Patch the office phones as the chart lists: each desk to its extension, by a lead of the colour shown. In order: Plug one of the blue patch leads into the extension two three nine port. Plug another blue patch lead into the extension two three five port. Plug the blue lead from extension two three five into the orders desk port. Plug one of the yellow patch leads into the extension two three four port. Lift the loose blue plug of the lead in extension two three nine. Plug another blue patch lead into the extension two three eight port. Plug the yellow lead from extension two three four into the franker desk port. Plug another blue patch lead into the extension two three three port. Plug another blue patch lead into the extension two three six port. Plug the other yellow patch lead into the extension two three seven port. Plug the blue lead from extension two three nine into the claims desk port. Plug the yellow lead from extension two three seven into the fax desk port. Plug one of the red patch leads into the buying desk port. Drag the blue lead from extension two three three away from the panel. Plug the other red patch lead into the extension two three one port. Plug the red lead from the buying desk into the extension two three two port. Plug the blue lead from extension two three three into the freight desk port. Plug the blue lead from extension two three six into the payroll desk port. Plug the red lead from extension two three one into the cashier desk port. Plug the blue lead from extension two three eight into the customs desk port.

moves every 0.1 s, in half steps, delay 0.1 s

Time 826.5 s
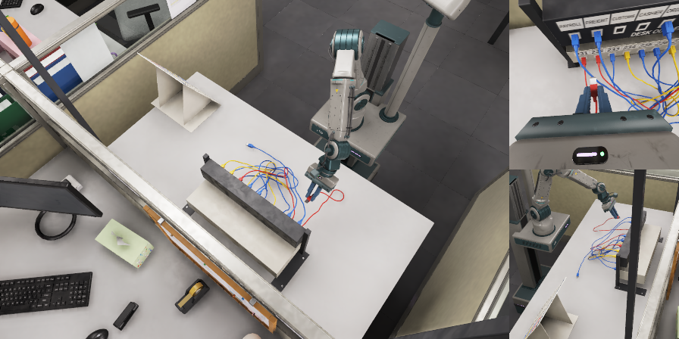C562 R538811387465585460425500567013e570713483

R402494549501498498500
R407496531500498500500
R417502499
R432508473
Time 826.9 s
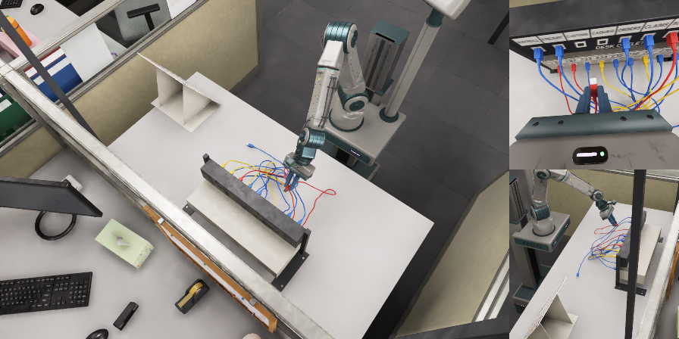C562 R518810397466585460424500565013e564713491

R450510459
R464508463500498500500
R481504478
hold
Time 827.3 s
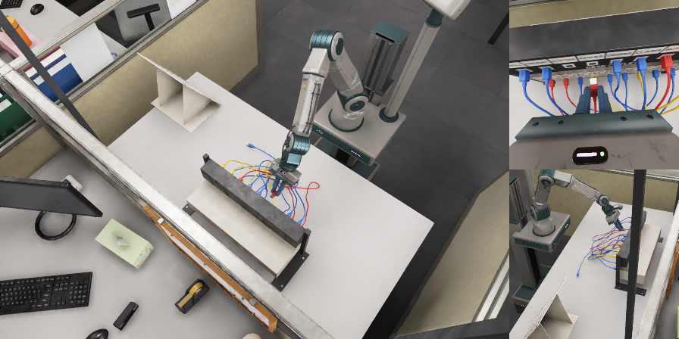C562 R506812391466585460424500565013e553718487

hold
hold
hold
R494498494504500498500
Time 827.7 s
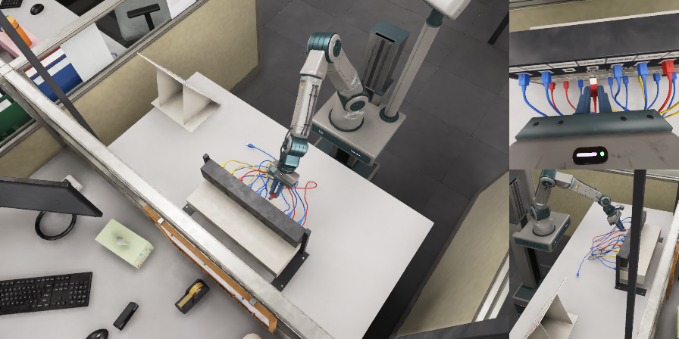C562 R506812390466585459423500564013e552719486

R490494489508500495500
R486496484507500497500
R488498485
R490500489
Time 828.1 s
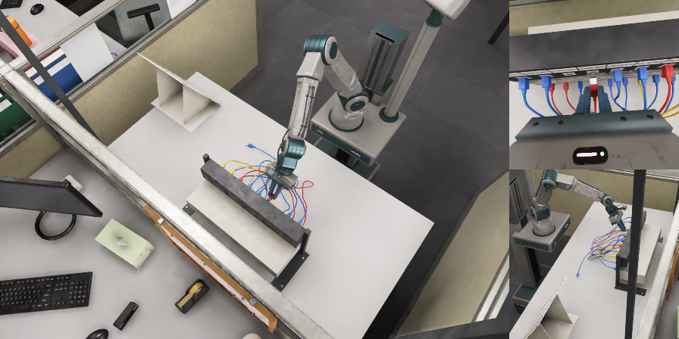C562 R504811388468587462423499564013e549721485

R492500490
R493500493
R494500491
R490498489
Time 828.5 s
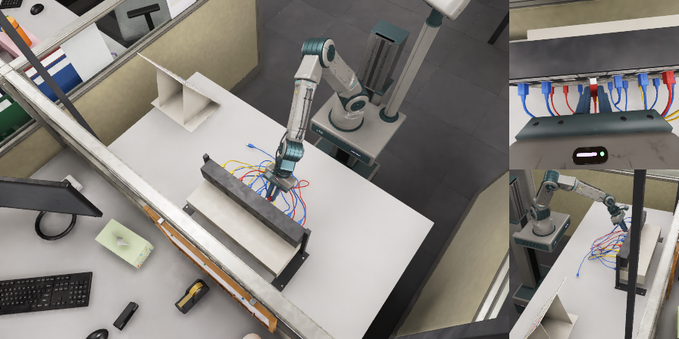C562 R502811386468587463423499564013e547722483

R486498484e485512498
R484500480e483512496
R479500477e487510491
R477502473
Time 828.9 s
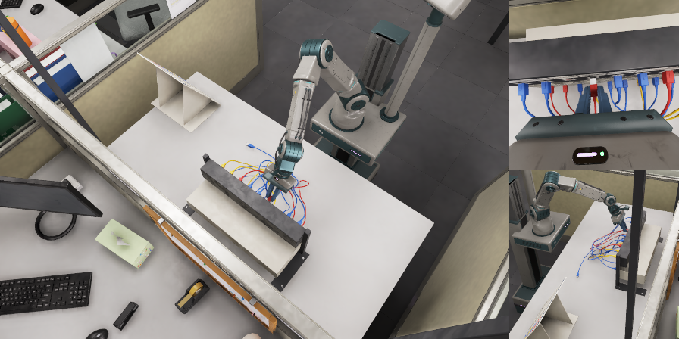C562 R502811386469588465424499564013e545724483

R474502469
hold
hold
R483498482
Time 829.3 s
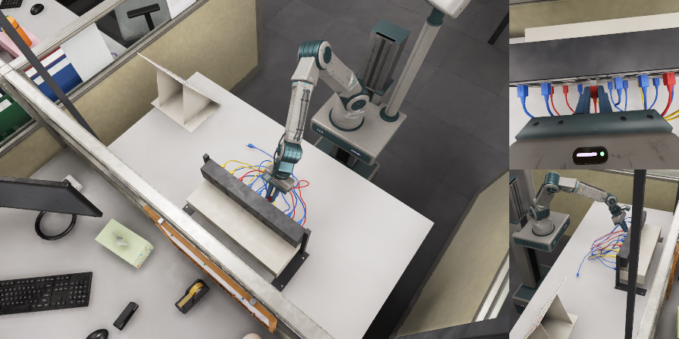C562 R502812385469589466424499564013e544725482

R487498487
R489496488
hold
hold
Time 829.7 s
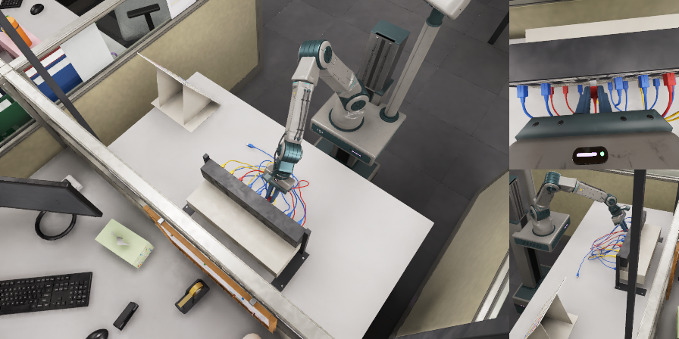C562 R502812385469588465423499564013e545724483

R498498496497500501500
R506500506499500502500
R510500511
R510500514500500500500
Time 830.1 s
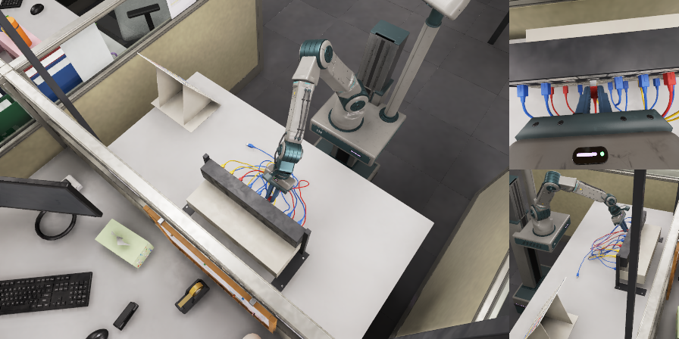C562 R502812386468588464423498564013e546723483

R505500508501500498500
R501502503
hold
hold
R498498499
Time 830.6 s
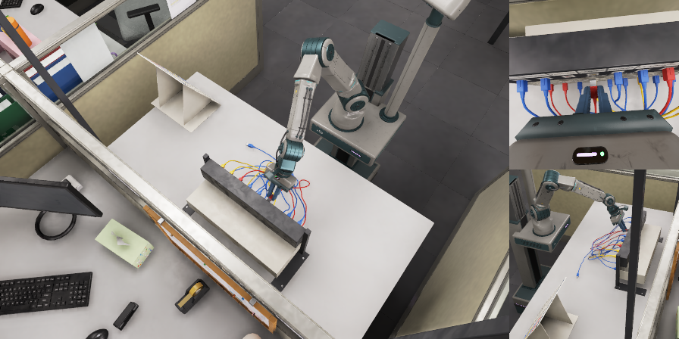C562 R503812387469588464423499564013e547722484

R496496495501500498500
R496496495
R496498495
R497500493
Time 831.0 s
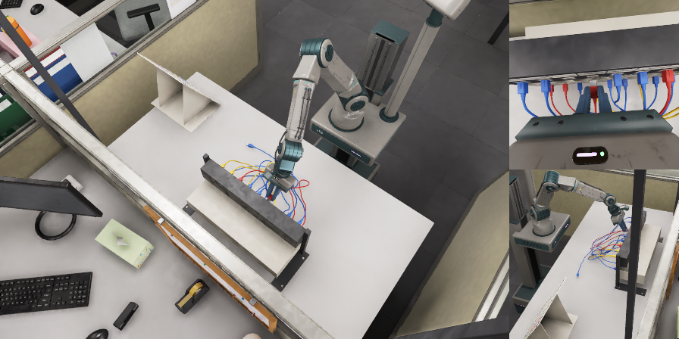C562 R502811387469588465423499564013e546723484

R495500492
R493500493
R493498493
R491498492
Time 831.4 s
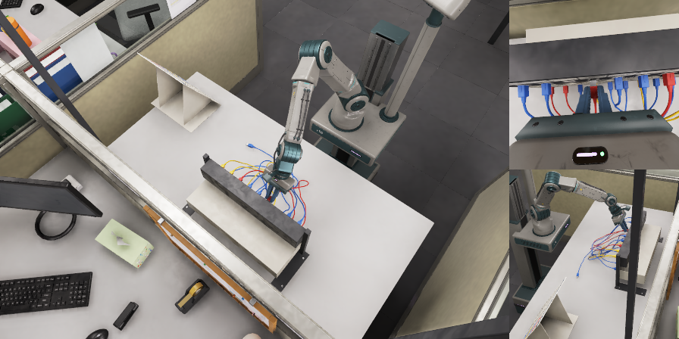C562 R502811385469589465423499564013e545724483

R489498488
R485500483
R482500479
R478502474
